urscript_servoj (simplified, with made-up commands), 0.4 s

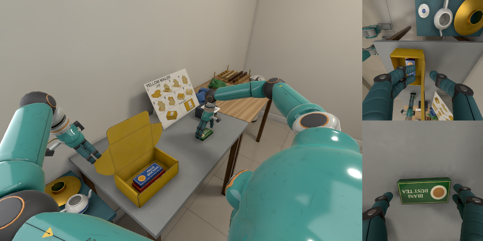R joints 81 78 -82 75 97 -65 -73, 542 -458 33, 7 -1 -100, 2 100 -1, 124, tips 0 -71 146, 12 70 147, -12 70 147. L joints 102 51 -65 59 107 -89 -148, 622 164 235, 0 -34 -94, 100 0 0, 27, tips 0 23 145, 12 -22 147, -12 -22 146. Torso joints 447. Base. Camera 91 332 679, 53 -65 -54, -77 -64 2
right: servoj([1.4190, 1.3534, -1.4302, 1.3142, 1.6843, -1.1355, -1.2782])
right: rq_move(5)
right: set_thumb([0.000, -0.071, 0.146])
right: set_index([0.012, 0.070, 0.147])
right: set_middle([-0.012, 0.070, 0.147])
left: servoj([1.7777, 0.8966, -1.1345, 1.0360, 1.8630, -1.5542, -2.5911])
left: rq_move(200)
left: set_thumb([0.000, 0.023, 0.145])
left: set_index([0.012, -0.022, 0.147])
left: set_middle([-0.012, -0.022, 0.146])
set_torso([0.447])
set_base([0.000, 0.000, 0.0000])

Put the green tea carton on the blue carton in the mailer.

right: servoj([1.4192, 1.3392, -1.4673, 1.3017, 1.6919, -1.0973, -1.2809])
right: rq_move(4)
right: set_thumb([0.000, -0.070, 0.146])
right: set_index([0.012, 0.069, 0.147])
right: set_middle([-0.012, 0.069, 0.147])
left: servoj([1.7768, 0.8961, -1.1347, 1.0348, 1.8632, -1.5540, -2.5921])
set_base([0.000, 0.000, 0.0002])
